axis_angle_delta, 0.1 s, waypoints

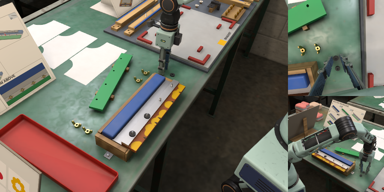R 584 -77 841, 0 1 -100, 42 -91 -1, 33. Base. Camera 12 571 1520, 51 -49 -70, -65 -75 5

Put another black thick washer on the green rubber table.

position: -0.1 0.2 3.7; rotation: -0.61 0.79 0.03 0.5; gripper: 3.4
base: 0.0 0.0 0.0
